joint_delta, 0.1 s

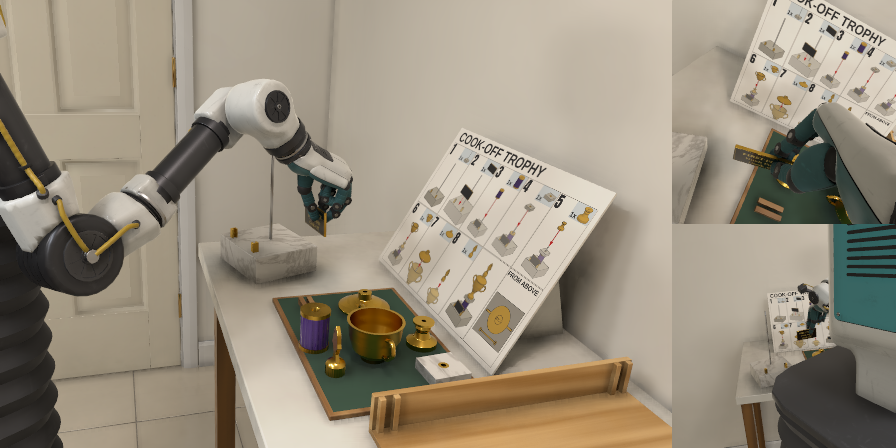R joints 12 13 112 1 -83 40, 503 -306 161, 18 19 -97, 84 -54 5, 0, tips 15 37 125, 23 50 126, 6 53 124, -10 43 56, -22 42 51. Torso joints 426. Base. Camera -252 -943 498, 73 59 -34, 64 -77 6

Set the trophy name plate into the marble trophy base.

R499501501501500501500t503512496i500499499m500496498r500499500l500500500 B473474540
